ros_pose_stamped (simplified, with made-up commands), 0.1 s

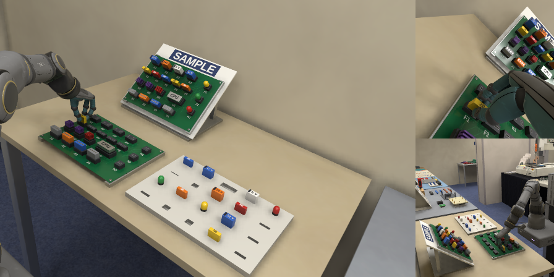R 540 315 28, 0 6 -100, 100 -6 0, 5, tips 12 29 105, 20 46 107, 6 47 105. Base. Camera -52 -471 581, 74 43 -52, 57 -81 14
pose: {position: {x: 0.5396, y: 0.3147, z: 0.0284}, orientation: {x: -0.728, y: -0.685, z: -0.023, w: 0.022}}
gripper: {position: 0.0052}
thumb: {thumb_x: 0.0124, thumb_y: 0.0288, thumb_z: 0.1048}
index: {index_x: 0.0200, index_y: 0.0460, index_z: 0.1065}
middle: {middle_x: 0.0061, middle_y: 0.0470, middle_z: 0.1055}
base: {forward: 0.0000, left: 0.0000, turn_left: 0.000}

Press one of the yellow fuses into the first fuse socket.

pose: {position: {x: 0.5386, y: 0.3150, z: 0.0322}, orientation: {x: -0.728, y: -0.685, z: -0.023, w: 0.023}}
gripper: {position: 0.0067}
thumb: {thumb_x: 0.0126, thumb_y: 0.0285, thumb_z: 0.1046}
index: {index_x: 0.0193, index_y: 0.0475, index_z: 0.1065}
middle: {middle_x: 0.0060, middle_y: 0.0477, middle_z: 0.1054}
base: {forward: 0.0001, left: 0.0001, turn_left: 0.000}
